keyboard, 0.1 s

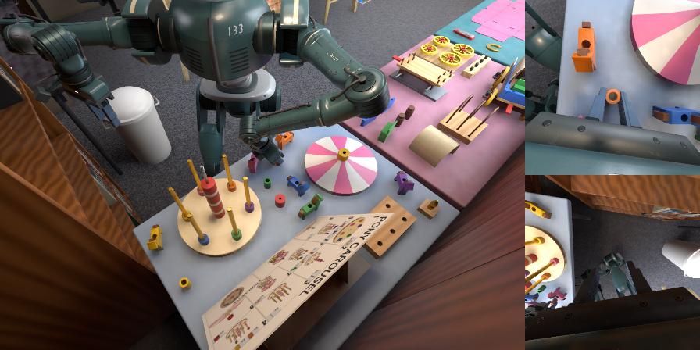R -437 501 531, 0 100 0, -87 0 49, 49. L 27 718 552, 37 90 23, 53 -1 -85, 22. Base. Camera 750, -3 83 56, 100 3 0

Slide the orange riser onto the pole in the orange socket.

L> r7 x22
